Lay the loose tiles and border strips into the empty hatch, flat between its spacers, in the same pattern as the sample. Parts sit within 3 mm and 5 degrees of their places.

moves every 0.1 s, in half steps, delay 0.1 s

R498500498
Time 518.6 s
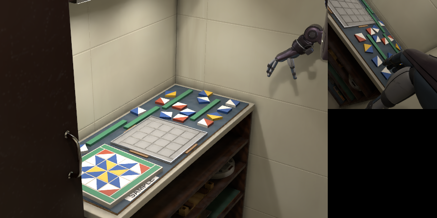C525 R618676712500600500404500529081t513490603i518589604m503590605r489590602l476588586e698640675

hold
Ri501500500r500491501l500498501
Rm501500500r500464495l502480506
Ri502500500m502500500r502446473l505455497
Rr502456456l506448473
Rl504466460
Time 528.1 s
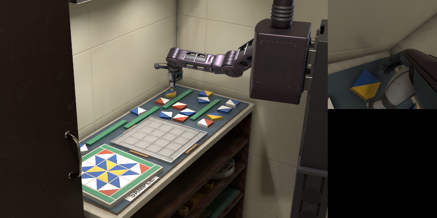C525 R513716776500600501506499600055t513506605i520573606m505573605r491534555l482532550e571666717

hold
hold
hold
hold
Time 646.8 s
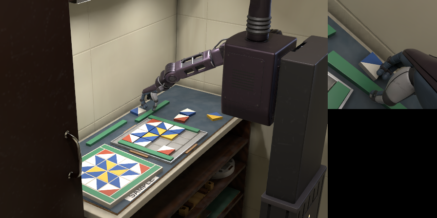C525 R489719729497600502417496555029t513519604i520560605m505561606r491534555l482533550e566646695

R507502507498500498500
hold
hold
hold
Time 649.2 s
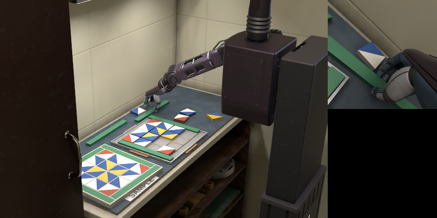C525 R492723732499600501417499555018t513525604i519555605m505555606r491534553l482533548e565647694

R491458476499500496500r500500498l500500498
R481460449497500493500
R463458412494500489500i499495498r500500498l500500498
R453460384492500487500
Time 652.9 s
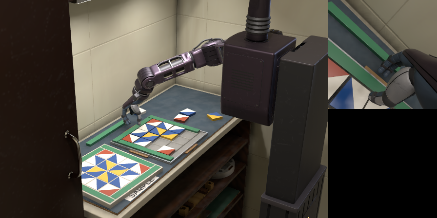C525 R475714688518598489418521553037t513516605i520565605m505566605r492534552l482533546e549645688

R590490564505510509500t500495500i500504500m500504500r500500502e593480544
R601498572507510509500t500496500r500500502l500500501
R602498574507510509500t500495500i500505500m500505500
R603500572507512509500t500496500l500501501
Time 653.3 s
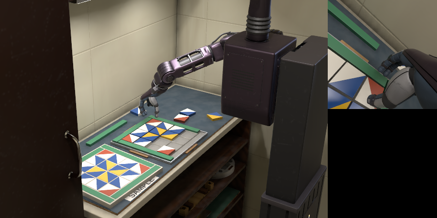C525 R493712701511599492421514559046t513510605i520569605m505569606r492534555l482532549e567641696

R601500572509512509500t500496500i500504500m500504500
R601498572509512509500
R599500571507510509500
R590504564507510509500l500500501
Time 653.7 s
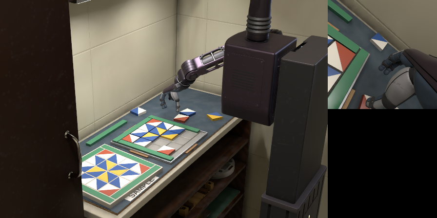C525 R513712716504600497425505566054t513506605i520573605m506573606r492534555l482533549e587638699

R575510554507508507500
R553516538505506505500
R535520525
R518526513502502500500
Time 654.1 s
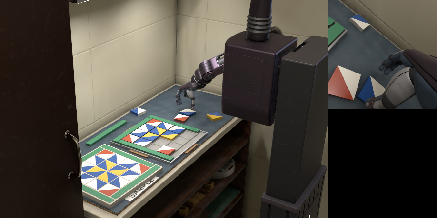C525 R527715726499600501428499570055t513506605i520573605m506573606r492534556l482533550e600636698

R509528505
R502520500500502500500
Re494498501
hold
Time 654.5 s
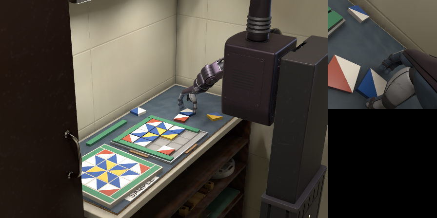C525 R529719728499600501429499571055t513506605i520573605m506573606r492534556l482533550e600638697

hold
hold
R500510498
R500520500
R498518500
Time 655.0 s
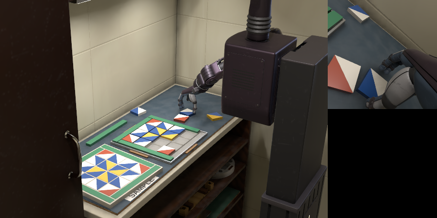C525 R528720728499600501429499571055t513506605i520573605m506573606r492534556l482533550e599638698

R498510500t500505500i500495500m500495500
hold
Ri500495500m500495500
Rt500499500i500495500m500494500
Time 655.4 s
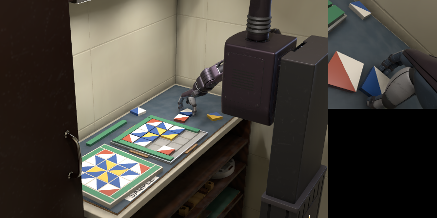C525 R528723728499600501429499571049t513509605i520570605m506570606r492534556l482533550e598639697

Rt500504500i500498500m500498499
Rt501513499i499495500m500495499r500500498l500500498
Rt501522497i499493499m500493498l501500498
Rt501522496i499491499m499491498r500500497
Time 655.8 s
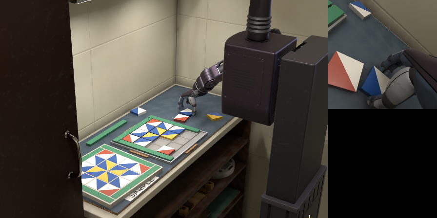C525 R528723728499600501429499571045t513510605i520567606m506567605r492534555l482533550e598639697

R500496498t501522495i499488498m499488497l501501498
R500482498r500500498l501500498
R499466494502496500500r500500498l500500498
R491460476502486500500r500500498l500500498
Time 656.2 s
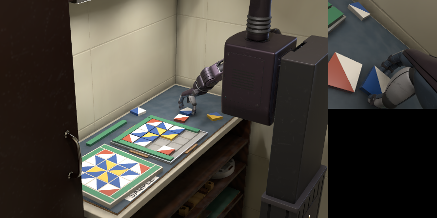C525 R528721728499600501429499571043t513512604i520567605m505567605r492534552l483533547e598639697

R480462455502472502500
R467468422501450504500r500500498l500500498
R457472397501432504500
R452482386501424504500
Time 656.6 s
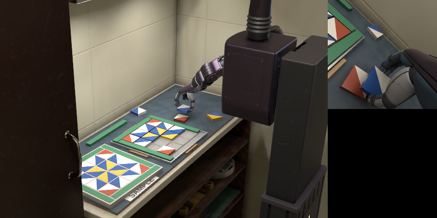C525 R523714717497600502414496550043t513512604i520567605m505567605r492534550l482533545e601635698

R451494383501422506500t501521496r500501498l500501499e466490509
R449500381501420506500
R449500383499422506500
R458498401497434506500
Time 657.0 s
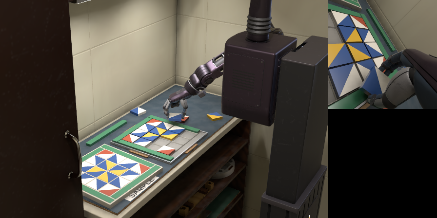C525 R513712694492600500400492498043t512511604i520567605m505567605r492534548l482534544e596633699

R465500420497446506500i499490499m500490498r499501499l500501499
R470500433499456504500
R469498439501458504500
R471496435500456502500t501520497r500501500
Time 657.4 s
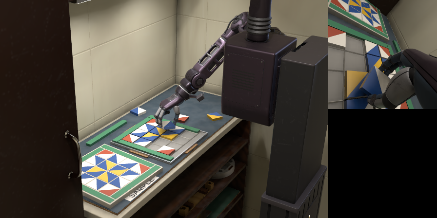C525 R505713678489599496408488462043t512512604i520567605m505567605r491535547l482535543e577624701

R472498429498452502500
R472502427496452501500
R471504423496450501500
R469508425498450502500
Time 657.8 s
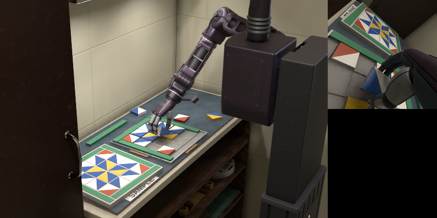C525 R499713665489599491425486435043t512511605i519567605m505567605r492536547l482535543e559619698

R475510440498460502500
R482512459498474502500
R491516478500486502500t502522495i500489498e489526492
R498518490e504530501
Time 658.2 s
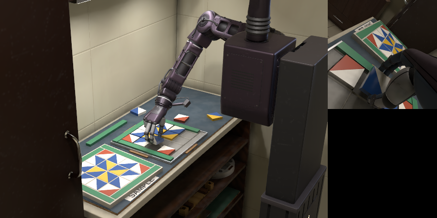C525 R495715654491599487444484419043t512511605i520567605m505567605r492536547l482535543e546620692

R501512496e508522503
R499504496500500500500
hold
hold
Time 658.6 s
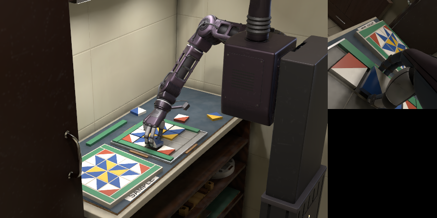C525 R494717653491599487445484418043t512512604i520567605m505567605r492536547l482535543e546624692

Rt501520497
R502504498500502502500
R503512496
R501514496t502519497i499491499m500491498
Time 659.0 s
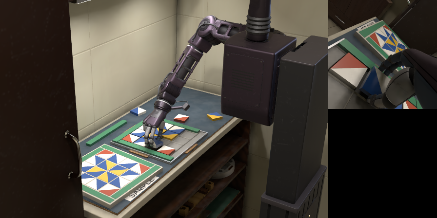C525 R494718653491599487445484418043t512511604i520566605m505567605r492536547l482535543e546625692

R501512496e506518501
R500506498
R502502500t501515498i499493499m500493499
Rt500505500i500498500m500498500
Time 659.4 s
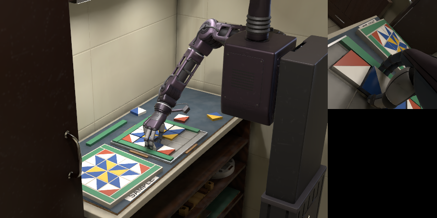C525 R494720653490599487445484418043t513511605i520567605m506567605r492536547l482535543e547628692

Rt500499500i500501500m500501500
Rt500497500i500503500m500503500
R500500498t500496500i500505500m500505500
hold
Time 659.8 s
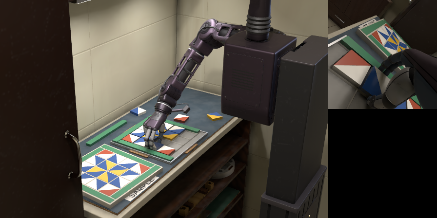C525 R495720653490599487445484418048t512508605i520569605m506569606r492536547l482535543e547628692

R500500498i500502500
Rm500504500
R500498498t500498500i500501500m500505500r500500501l500500501
R501484496t500499500m500506500r500499504l501498502
R500468500500502500500m500504500r500499503l500498504
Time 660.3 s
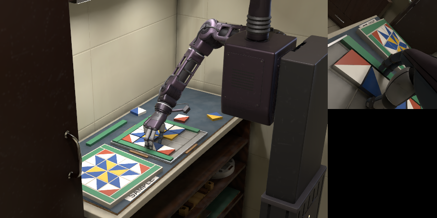C525 R495720653490599487445484418053t512506605i520572605m506571605r492536547l482535543e547628692

R508460517500514500500m499500500r500498505l500499503
R518464539502528498500m500498500r500500503l500500502
R532478569505548497500m500498500r500501503l500501503
R543490593505564495500r500500502
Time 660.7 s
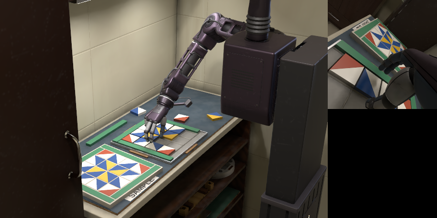C525 R496713657490599488437484424056t512505605i520573605m505574605r492534553l482533547e552622695

R547496604505574495500l500500501
R547498606503576492500l500500501
R547500608503576492500r500499501
R547500608503576492500
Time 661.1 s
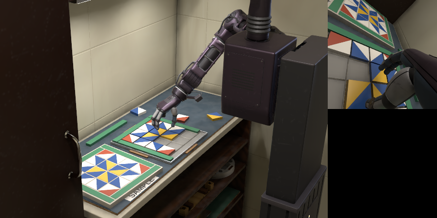C525 R505712678490599496408489462055t512505605i520573605m505573605r492534554l482534549e573622701

R547500608501576492500
R545500606501574492500l501499501
R540504597501566494500
R532510582501556494500
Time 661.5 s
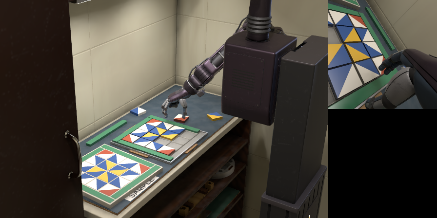C525 R515712700495600500401495513055t512505605i520573605m505573605r492533555l482533550e589624701

R524516558499540496500
R513518534500526498500
R507524519500514498500
R503528508500508498500
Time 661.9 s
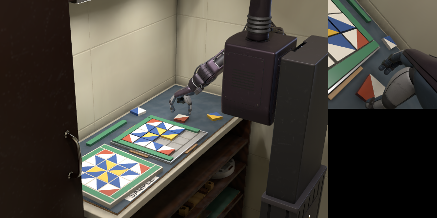C525 R521715713498600500410498543055t512505605i520573605m505573605r492533555l482533550e593627701

R500520500
R500508498
hold
hold
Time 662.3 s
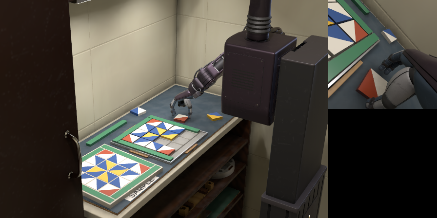C525 R521719714499600500411499546055t512505605i520573605m505573605r492533555l482533550e591630700

R500510498
R498520500
R498518500
R498508498502500502500t500505500i500495500m500495500
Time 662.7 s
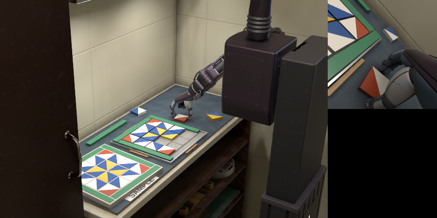C525 R521722714499600500411499546055t512505605i520573605m505573605r492533555l482533550e591631700

Rt500509500
R500500498t500505500i500495500m500495500
R498500498500500500500t500504500i500495500m500495500
Ri499497500m500498500
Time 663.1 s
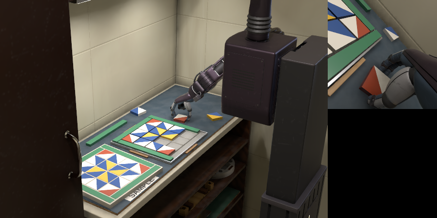C525 R521723714498600501411498546046t512510605i520568605m505569605r492533555l482533550e591633700

R500498498t501512499i499494500m500495499r500501498l500500498
Rt502520497i499491499m500492498r500500497
Rt502522496i499490499m500491498l501500498
R500496498t502522495i499488498m499489497r500500498l501500498
